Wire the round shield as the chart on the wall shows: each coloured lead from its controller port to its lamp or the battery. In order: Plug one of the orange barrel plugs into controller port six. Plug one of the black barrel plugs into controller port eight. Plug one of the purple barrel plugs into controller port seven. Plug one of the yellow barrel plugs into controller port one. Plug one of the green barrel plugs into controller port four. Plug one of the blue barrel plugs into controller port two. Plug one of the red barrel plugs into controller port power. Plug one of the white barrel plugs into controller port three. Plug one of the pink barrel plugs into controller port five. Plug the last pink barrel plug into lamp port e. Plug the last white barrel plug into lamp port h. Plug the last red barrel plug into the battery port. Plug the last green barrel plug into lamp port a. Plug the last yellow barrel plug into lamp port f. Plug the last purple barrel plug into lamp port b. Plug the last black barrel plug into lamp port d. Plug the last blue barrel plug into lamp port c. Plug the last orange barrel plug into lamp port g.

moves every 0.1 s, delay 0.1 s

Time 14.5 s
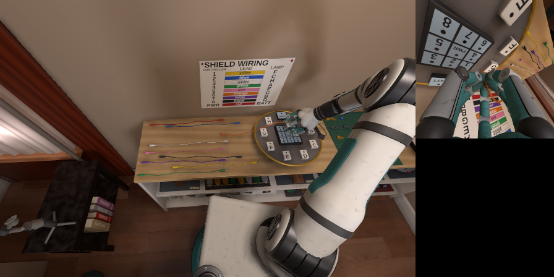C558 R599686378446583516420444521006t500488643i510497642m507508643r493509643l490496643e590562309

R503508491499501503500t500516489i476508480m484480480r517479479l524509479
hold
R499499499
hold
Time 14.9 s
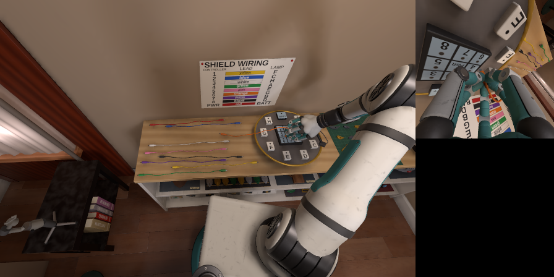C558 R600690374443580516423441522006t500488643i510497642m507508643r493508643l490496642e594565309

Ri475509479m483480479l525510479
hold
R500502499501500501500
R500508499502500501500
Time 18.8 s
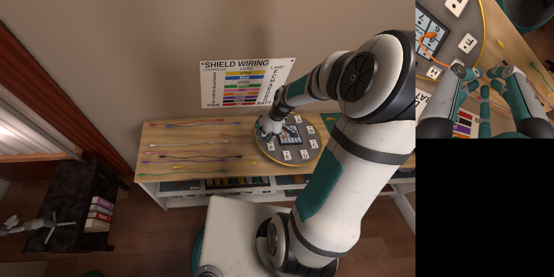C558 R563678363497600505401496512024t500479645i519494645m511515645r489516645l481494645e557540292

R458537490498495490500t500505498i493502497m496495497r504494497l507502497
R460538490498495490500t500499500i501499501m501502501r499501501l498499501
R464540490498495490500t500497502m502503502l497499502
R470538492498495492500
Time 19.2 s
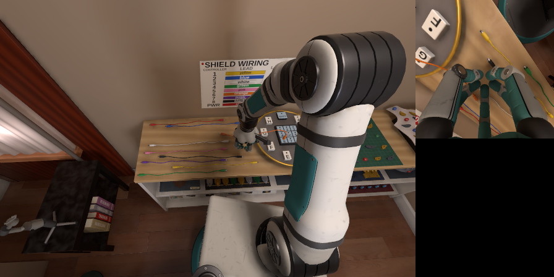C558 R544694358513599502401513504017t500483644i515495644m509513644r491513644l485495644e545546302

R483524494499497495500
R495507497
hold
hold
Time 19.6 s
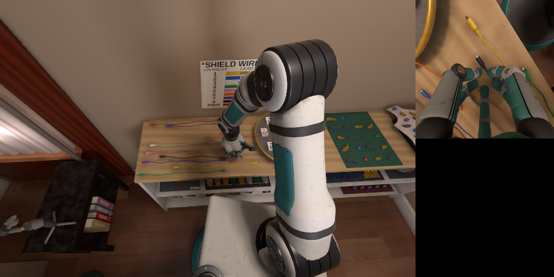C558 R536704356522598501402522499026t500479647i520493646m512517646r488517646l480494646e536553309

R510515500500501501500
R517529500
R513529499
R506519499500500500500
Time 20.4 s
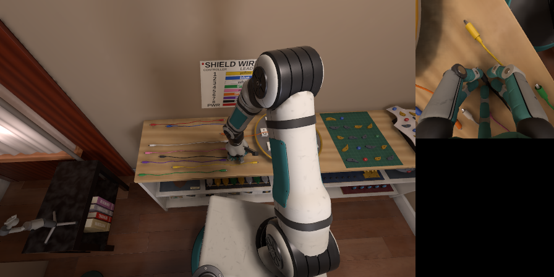C558 R542716357521598500402521500024t500482645i520493646m512517646r488517646l480493646e538561318

R505501499t500502499i494502497m496495497r504495497l506502497
R504501499
hold
R502500498m499498499
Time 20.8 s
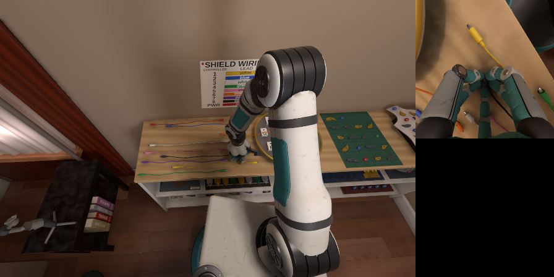C558 R544716357521598500402521500016t500484644i514495644m509513645r491513645l486495644e539561318

hold
hold
hold
R501498499i499500499r502497498l501501499
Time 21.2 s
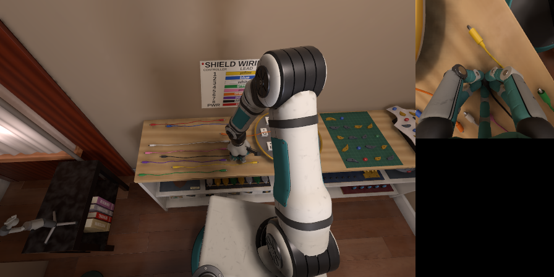C558 R544716357521598500402521500016t500484643i514496644m510513645r491513645l486495643e539561318

R501495499
R501489499t500500501
R501481499t500502499i498501499m497497498l502500499
R501471499t500503499i497501499m497496498r502497498l503501499
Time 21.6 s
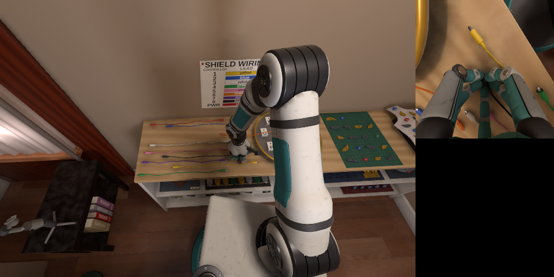C558 R544714356521598500402521500015t500483644i513496643m509512644r491512644l487496643e540559316

R501466498t500504498i496502498m496496497r503496497l504501498
R500477498i495502498m496495497r504495497l505501498
R500492499t500504498i494502497m496494496r505494497l506502497
Rt500504498i493502496m495494495r505494496l507503496
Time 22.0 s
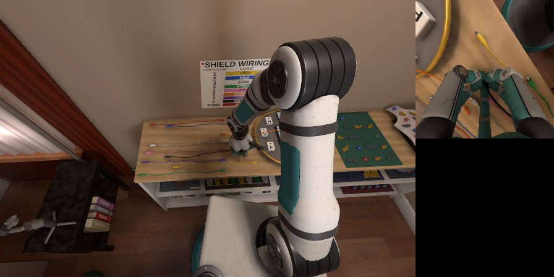C558 R544702357521598500402521500011t500486643i511496642m508511643r492510643l489496642e541552309

Rt500505498i492503496m495493495r506493496l507503496
Rt500506497i491504495m494493495r506493495l508504495
Ri490504494m493492494r507492494l509504494
R502497499500500501500t500507496i489504493m493491493r507491493l510504493
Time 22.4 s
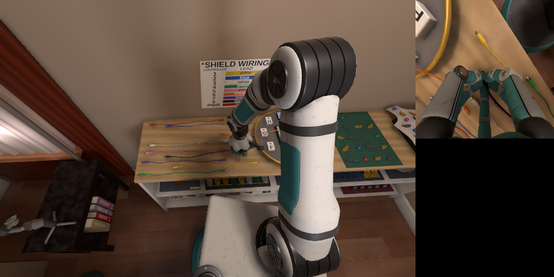C558 R544703356521598500402521500009t500487643i511496643m508510643r493509643l489496642e541552309

R513481502501501506500i488504492m492490492r508490492l512504492
R527463505501501512500t500508496i487505491m492489492
R535454506501502515500t500508495i486505490m491489491r509489491l513505491
R535454507501502516500t500509494i485505489m491488490r510488490l514505490
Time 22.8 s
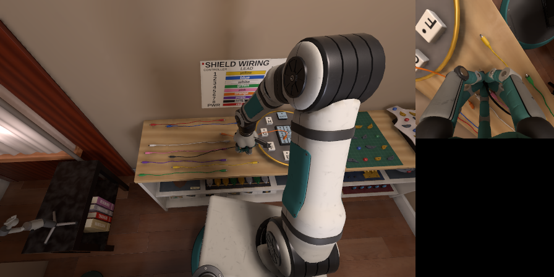C558 R549695357512599501401512501008t500487643i510496643m507509643r493509643l490496642e548546302

R538459509501501516500m490487489r511487489l515505489
R543466510502501516500t500510494i484506488m489487489r511487488l516506489
R550479511501502516500t500510494i483506487m489486488r512486487l517506488
R555491513501502516500t500511493i482507486m488485487r512485487l518507487
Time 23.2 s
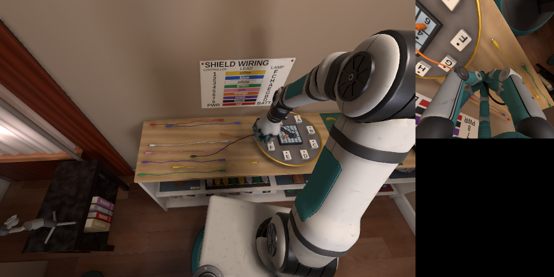C558 R565677362488599503401488504007t500488643i510496642m507509643r493509643l490497642e560541292

R557497513501501515500i481507485r513485486l518507486
R557498513501501515500t500512492i480507484m487484485r513484485l519507485
R557498512501501515500i479507483m487483484r514483484l520507484
R557498512501501515500t500513491i478508482m486482484l521508483
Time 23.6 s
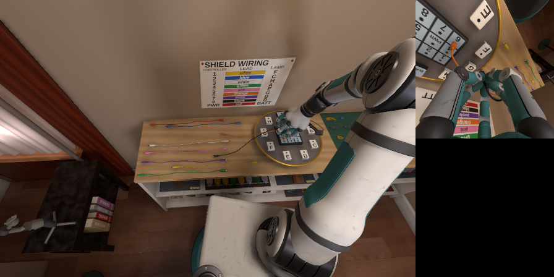C558 R588675368465594505407465506007t500488643i510497642m507509642r493509642l490497642e575547298

R555499512500502515500t500514490i477508481m486482483r515482482l522508482
R552501512500502514500m485481482l523508481
R541514509501501511500t500515490i476508479r516481480l524508480
R527528505501501507500m484481481l523509480
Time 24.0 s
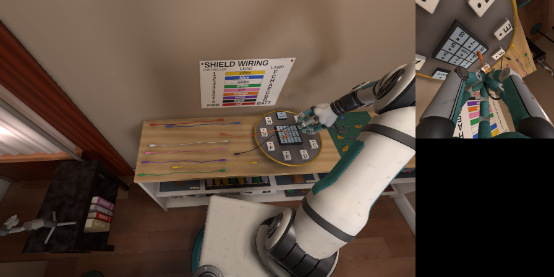C558 R611674374445583506417445508006t500489642i510497642m507509642r493509642l490497642e594562305

R512536502500501503500r516481481
R503535500
R499523499t500514491
hold
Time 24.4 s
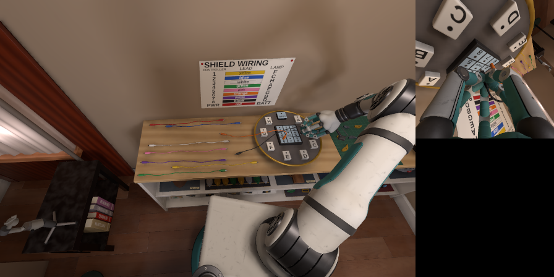C558 R618688375439579506421439508006t500489642i510497642m507509642r493509642l490497642e603575311

hold
hold
hold
hold
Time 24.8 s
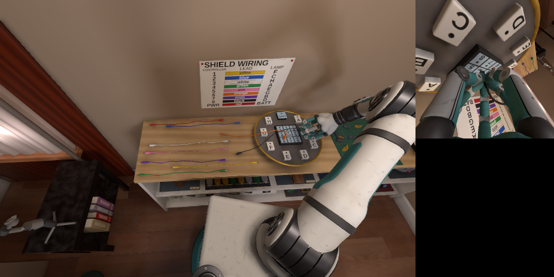C558 R618690375440580507421440508006t500489642i510497642m507509642r493509642l490497642e603576311

R499499500
R498499500
hold
hold
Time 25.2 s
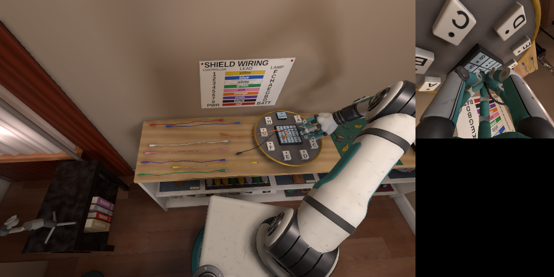C558 R618690375440580507421440508006t500489642i510497642m507509642r493509642l490497642e603576311

hold
R500500499
R500505498500500499500i475509479r517482482l524510480
R500510498501500498500
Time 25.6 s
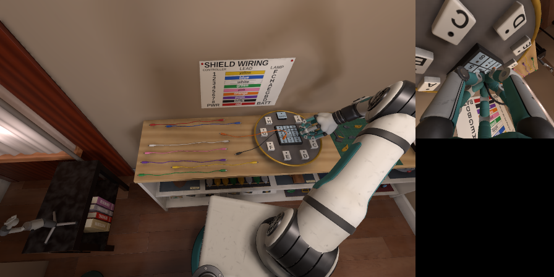C558 R618690375440580507421440508006t500489642i510497642m507509642r493509642l490497642e603576311

R499510499t500516489i476508481m484479480r516479481l524508481
R499508499
R499508499
R499508499
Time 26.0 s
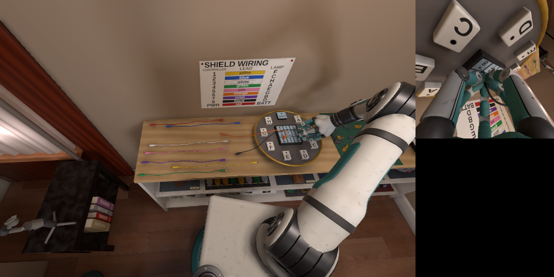C558 R618695375441581507420441508006t500489642i510497642m507509642r493508642l491497642e604578312

R499508499
R499509499
R499509499
R498509498
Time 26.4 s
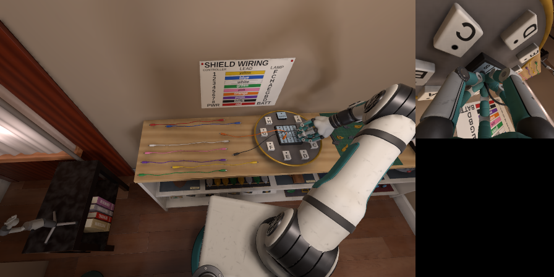C558 R618697376441581508420441508006t500490642i510497642m507509642r493509642l491497642e604580313

hold
hold
hold
hold
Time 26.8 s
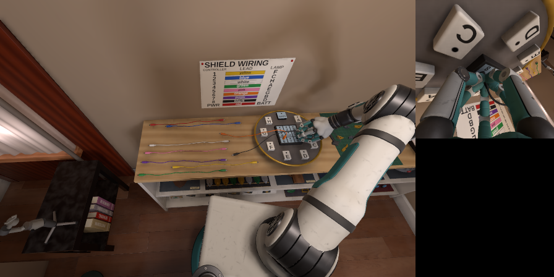C558 R618698376441581508420441508006t500490642i510497642m507509642r493509643l491497642e605580313

R499503498
R499500498t500511493i483505488m489485487r511485487l517505488
Rt500504497i494502496m496494496r504494496l506502496
Rt500499500i500501500m500501500r500501500l500501500
Ri501500500l499500500
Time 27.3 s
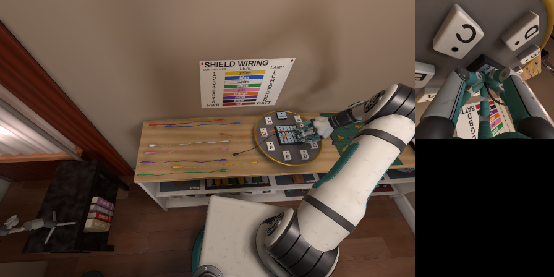C558 R618697375441581507420441508008t500489642i511497642m507510643r492509643l490497642e604580313

hold
Rt500500499m500500499r500500499l500500499
R500498499t500499499i500500499
R503484499t500497500i503499500m502502500r499502500l498499500
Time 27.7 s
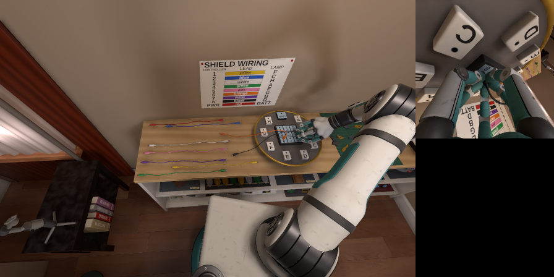C558 R618697375441581507420441508011t500487642i512497643m508512643r492511643l488497643e604580313

R507468498499500498500t500499500i502499499m501500499r500500499l499499499
R510456497499500491500t500495501i506498501m503504500r497504500l494498501
R507453497498499484500t500495503i506498503m503505502r496505502l494498503
R488461496498499478500t500492503i508497504m504506503r495507503l492497504
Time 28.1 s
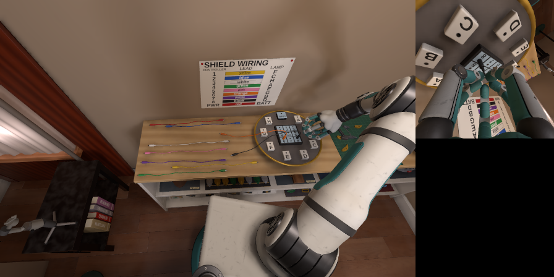C558 R621684375449586507415448509017t500484643i515496642m510514643r490513643l485496642e601572309

R467475493498499476500t500494503m503504503r497504503
R452489490498498482500r498503502l496498502
R445497488499498489500i501499501r500501501l498499501
R444501487500498492500
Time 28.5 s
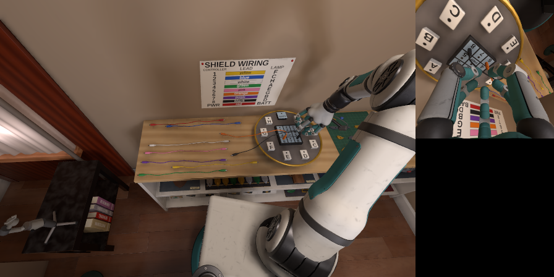C558 R608675371476597503403475508030t500477646i522493646m513518646r486519646l479493646e584553302

R443501487500498493500t500501501m500500501l500500501
R443502487500498493500t500502499i497501499m498498499r502497499l503501499
R443501487500498493500t500505498i492502497m495494497r505493497l508503497
R443501487500498493500t500501500i501500500m499500500r499500500l501500500
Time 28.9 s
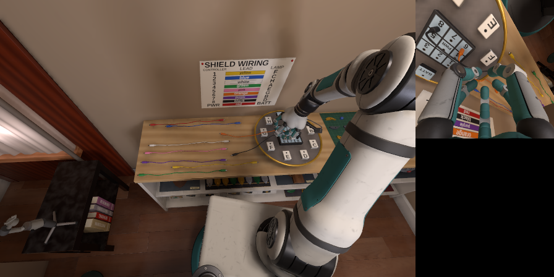C558 R583676366487599503401487505028t500478646i521493646m513518646r487518646l479493646e569544296

R444502487499498494500t500502500i497501499m498497499r502498499l504501499
R445507487499498494500t500498502i503499502m502502502r498502502l497499502
R446512488500498493500t500501500i498501500m499499500r501498500l502501500
R447517488500498493500t500499500i502500501m501502501r499501501l497499501
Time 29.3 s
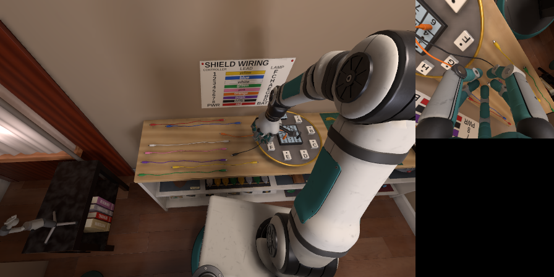C558 R559679361498600502400498502024t500479646i519494646m511516646r488516646l482494646e557540292

R448521488500498494500m501501501
R449523488500498494500
R450524487499498494500
R450523488499498494500
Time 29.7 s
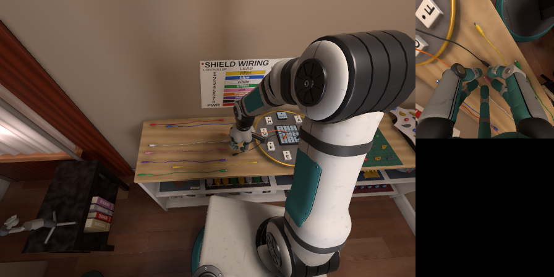C558 R537688356509600502400509499026t500479646i520494646m512517647r488516646l480493647e546543296

R452524489500499494500
R458529490500499494500
R466532491499498495500
R481521495500499497500t500500501
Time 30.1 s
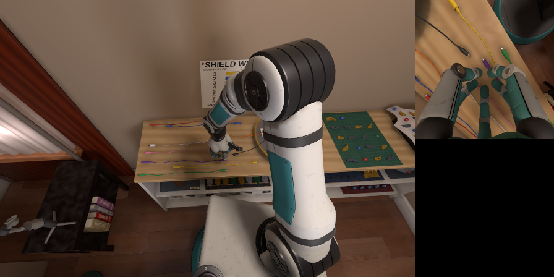C558 R518700352519598501402519496026t500479646i520494646m512517647r488517646l480493647e531550303

R495507498
hold
hold
hold
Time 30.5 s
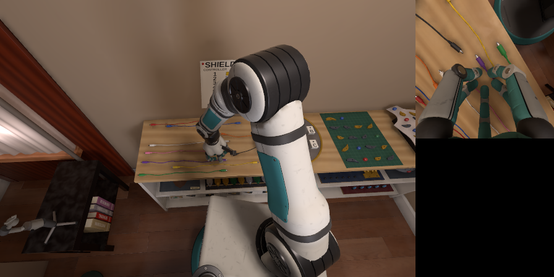C558 R515704351521598501402521496026t500479647i520494646m512517647r488517646l480493647e525554306

R500499499
R505508499
R513523499
R515529500500501500500
R509523500
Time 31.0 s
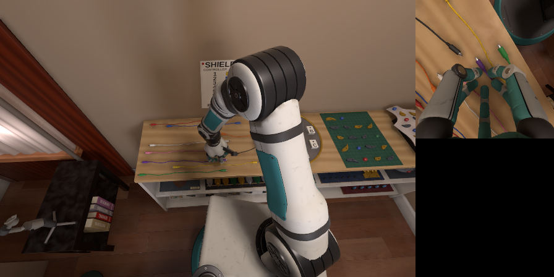C558 R517709352521598501402521496026t500479647i520494646m512517647r488517646l480493647e525557309

R505513499500500500500
R507505499
R509503499t500502500i497500500m498498500r502498500l503501500
R507503499t500501500i497501499m497497498r502498499l504501498
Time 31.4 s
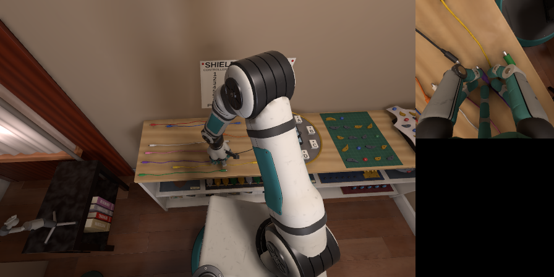C558 R520715352521598501402521496024t500482645i520494646m512517647r488517646l480493647e525561314

R505503499t500503499i494502497m496494497r504495497l506502497
R504501499t500503499i494502497m496494497r504495497l506502497
hold
R502500499r502497499
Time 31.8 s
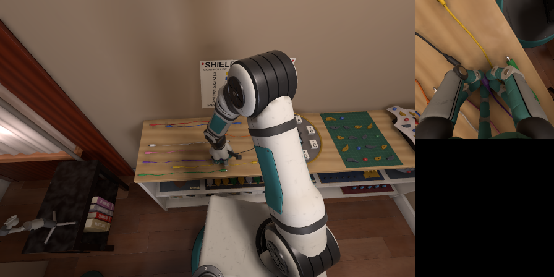C558 R522716352521598501402521496017t500484645i515495644m509513645r490514645l485495644e526561314

hold
hold
R502499498t500502499i499500500r502497498l501501500
R502496498
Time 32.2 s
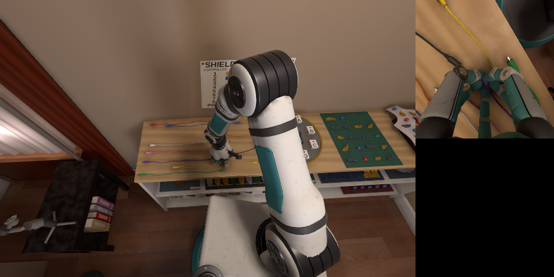C558 R522716352521598501402521496016t500484645i513496643m509513645r490513645l487496643e526561314

R502489499
R501480499t500503499i499500500m497497498r503497499l502500499
R501471499t500503499i498501499m496496497r503496498l503501498
R500467499t500503499i496501498m496495497r504496498l504501498
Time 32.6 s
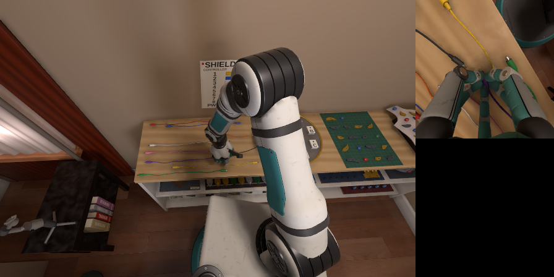C558 R523711352521598501402521496012t500486644i512496643m509511644r491511644l488496644e528558311

R500477499t500504498i495502497m495494496r504495496l505502497
Rt500505498i494502497m495493496r505494496l506502497
Rt500506497i494502496m494493495l507503496
Ri493503496m494493495r506493496l508503496
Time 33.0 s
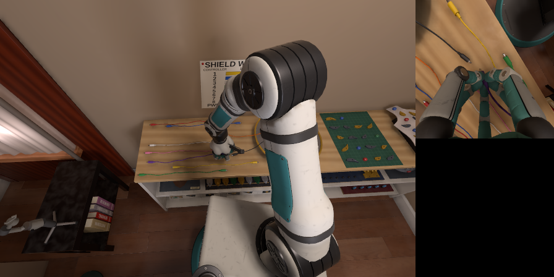C558 R522702352521598501402521496010t500487644i511496643m508510644r492510643l489496643e530552306

R501499499t500507496i492503495m493492494r507492494l509503495
Ri491503495m492491493r507491494l510504494
R502499499t500508495i490503493m491490492r508491492l510504493
R503499499t500508495i489504493m491489492r508490492l511505493
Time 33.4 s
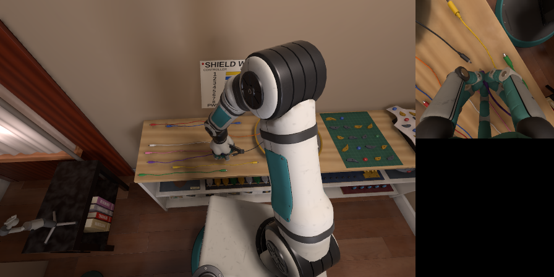C558 R523702352521598501402521496008t500488644i511496643m508509644r492509643l490496643e530552306

Rt500509495i488504492m490489491r509489491l512505492
Rt500510494i487504491m490488490r509488491l513505491
Ri486504491m489487489r510488490l514506490
Rt500511493i485505490m488486488r511487489l515506489
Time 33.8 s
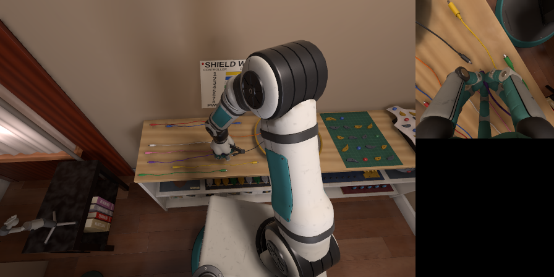C558 R523702352521598501402521496007t500488644i510497643m508509644r493509643l490496643e530552306

R511491498501501503500i484505489m488485487r511486488l516506488
R530477498503504508500t500512492i483505488m487485486r512485487
R545466498505507512500t500513492i482506487m487484486r513485486l517507487
R549464497505507512500t500513491m486483485r513484485l518507486
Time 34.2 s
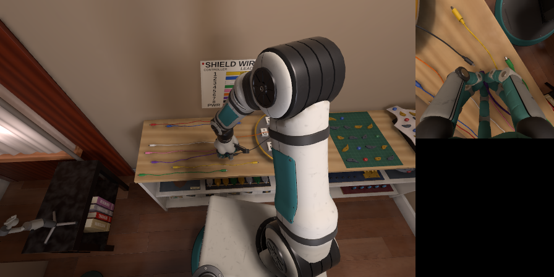C558 R529698351516599502401516499007t500489643i510497642m507509644r493509643l490496643e537548302

R547465498505507512500t500514491i481506486m486483484r514483485l519508485
R546465498504507512500t500515490i480506485m485482483r514483484l520508484
R549468498504507512500i479507484m484481482r515482483l521508484
R552474498503507513500t500516489i478507483m484480481r515481482l522508483
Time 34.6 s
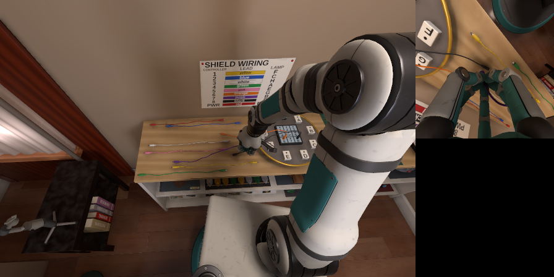C558 R548683351497600509401496511006t500489643i510497642m507509643r493509643l490497642e552538286

R555483498503506513500t500516488i477507482m483480480r516481481l522509482
R557491498503506513500t500517488i476507481m483479479r517480480l523509481
R558496498502506512500
R559497498502506512500t500518488i475508480m483477478r517478479l525508480
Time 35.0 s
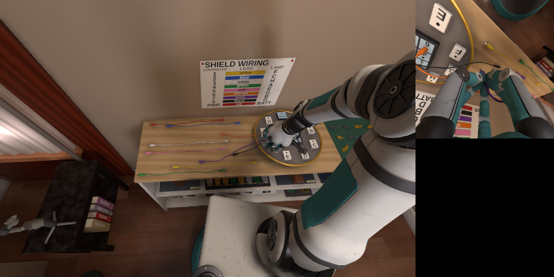C558 R571675351478597515405476520006t500490643i510497642m507509643r493509643l491497642e562536280

R559497499502507513500
R558498500501507513500
R552500510501506513500
R542503526501506514500
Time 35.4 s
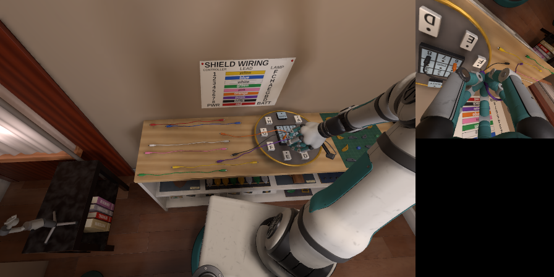C558 R596674351462590520414457528005t500490643i510497642m508508643r493508643l491496643e577541285

R529511536501506513500
R517521537500505510500
R508527529500503506500
R502529518
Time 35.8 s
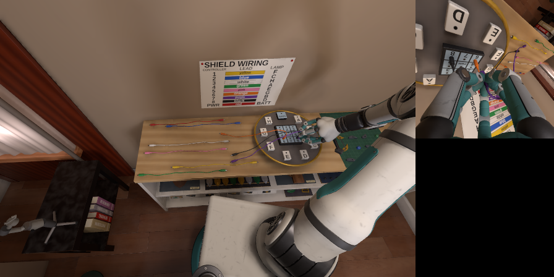C558 R609678364447581524427442535005t500489643i510497642m508508643r493508643l491497643e593555297

R498524513
R497517516
R498509515
R499504508
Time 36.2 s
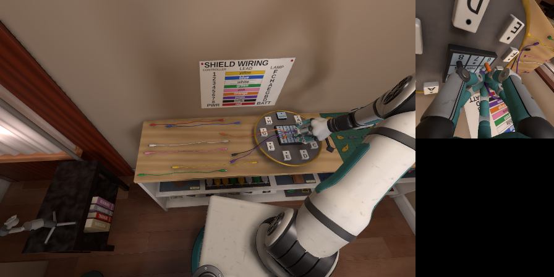C558 R609689373445580525428440535005t500489643i510497643m508508643r493508643l491497643e598564305

hold
hold
hold
hold
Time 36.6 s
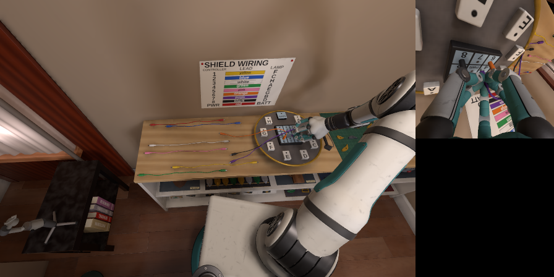C558 R609690375446580525428440535005t500489643i510497643m508508643r493508643l491497643e598565306

R499499499
R498499499
hold
hold
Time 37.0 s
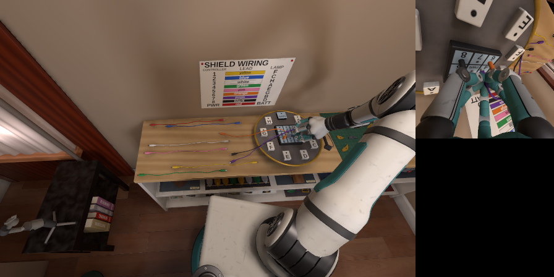C558 R609690375446580525428440535005t500489643i510497643m508508643r493508643l491497643e598565306

hold
R499505500498500497500
R499510500496499493500
R499510499
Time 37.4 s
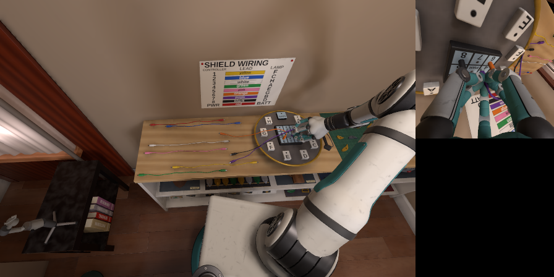C558 R609691375447581524427442536005t500490643i510497643m508508643r493508643l491497643e597565307

R499508499498500498500
R500508499
R499509499
R498509499
